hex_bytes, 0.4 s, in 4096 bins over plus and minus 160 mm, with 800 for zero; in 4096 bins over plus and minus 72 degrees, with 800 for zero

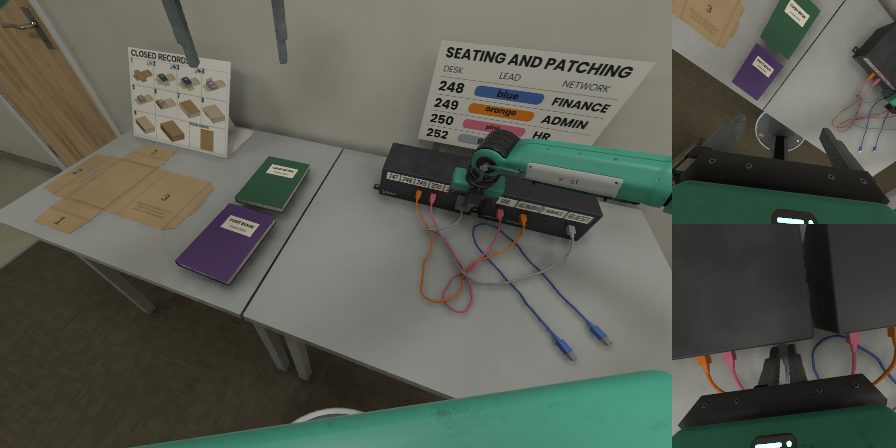R 343 532 537, 8 97 24, 94 0 -34, 13. L -134 132 427, 0 100 0, 99 0 12, 110. Base. Camera 585, 0 75 66, 100 0 0

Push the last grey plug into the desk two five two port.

87D7FE828800800800FFF7FA7F97FE800800800000800800800
